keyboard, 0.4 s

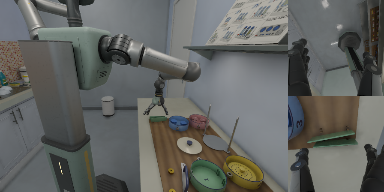R 113 481 906, -1 100 1, -100 -1 -7, 126, tips 0 -77 144, 23 103 128, 0 76 146, -23 92 138. L -544 64 1180, 0 100 0, 94 0 -34, 126, tips 0 76 145, 23 -74 147, 0 -74 147, -23 -74 147. Base. Camera 1367, 1 35 94, 100 -2 0

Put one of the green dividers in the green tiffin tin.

R> f19 s1 ring 0 -5 3
